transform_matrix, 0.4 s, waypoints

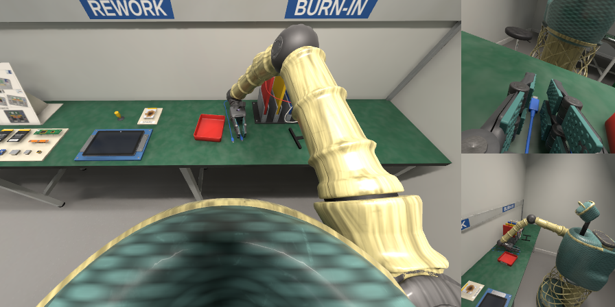R 668 -58 29, -94 -15 -29, -16 99 0, 19. Base. Camera 123 0 609, 58 0 -81, 0 -100 0
matrix: -0.288 -0.156 -0.945 0.668 -0.047 0.988 -0.149 -0.058 0.957 0.002 -0.291 0.029; gripper: 0.019
base: 0.000 0.000 0.000

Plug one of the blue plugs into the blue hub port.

matrix: -0.289 -0.156 -0.945 0.668 -0.048 0.988 -0.149 -0.057 0.956 0.002 -0.292 0.030; gripper: 0.000
